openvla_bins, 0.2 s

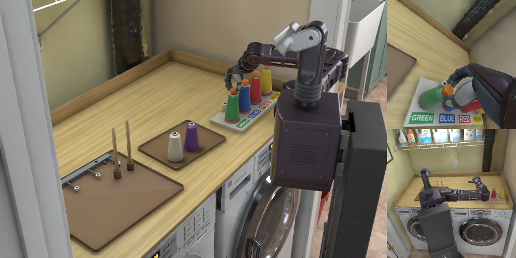R 149 -148 1982, 0 85 52, -54 -44 71, 28, tips 13 19 104, 20 60 105, 6 60 105, -8 34 55, -18 32 50. Base. Camera 1054, 0 -85 -52

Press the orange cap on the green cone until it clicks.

128 128 128 128 128 128 58 128 132 128 128 124 128 127 124 128 128 128 128 128 128 128 128 128 128
